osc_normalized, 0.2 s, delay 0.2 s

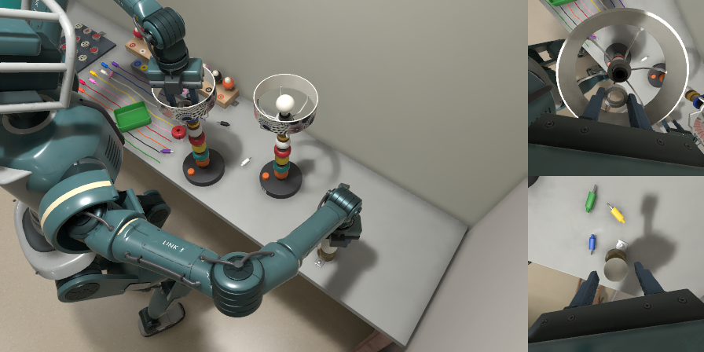R 502 -431 73, 0 0 -100, 85 -53 0, 64. L 323 -42 331, 0 0 -100, 84 -54 0, 40. Base. Camera 159 -678 1026, 27 45 -85, 85 -52 -1

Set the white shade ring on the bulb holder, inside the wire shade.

[0.000, 0.000, 0.000, 0.000, 0.000, 0.000, -0.16, 0.062, 0.089, -0.011, 0.000, 0.000, 0.000, 0.38, 0.000, 0.000, 0.000]
